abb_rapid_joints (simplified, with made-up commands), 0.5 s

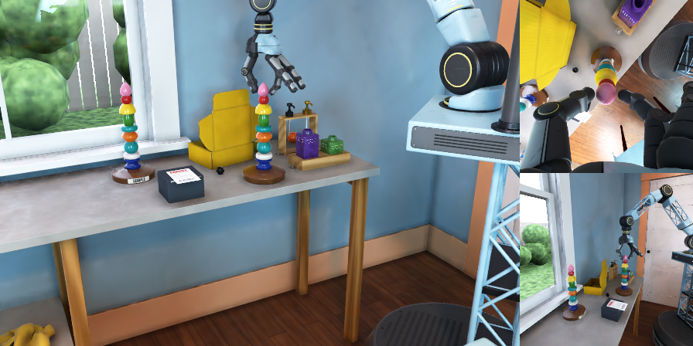R joints 32 32 42 103 -26 54 -157, 702 0 318, 0 1 -100, -100 3 0, 41, tips 0 -33 176, 30 124 157, 0 31 178, -30 125 157. Torso joints 566. Camera -100 1554 666, 44 -83 -35, -89 -46 -1
MoveAbsJ [31.8,32.3,42.2,103.5,-25.7,54.2,-156.9], v10, fine, tool0;
g_MoveTo 40.6;
Set_thumb [0.0,-32.8,175.7];
Set_index [30.3,124.5,156.7];
Set_middle [0.0,31.2,178.2];
Set_ring [-30.3,124.5,157.0];
Set_torso [566.3];

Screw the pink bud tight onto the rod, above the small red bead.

MoveAbsJ [31.7,32.3,42.1,103.4,-25.6,54.2,-156.6], v10, fine, tool0;
g_MoveTo 32.2;
Set_thumb [0.0,-30.9,175.8];
Set_index [30.3,124.2,157.3];
Set_middle [0.0,26.6,178.2];
Set_ring [-30.3,124.8,156.8];
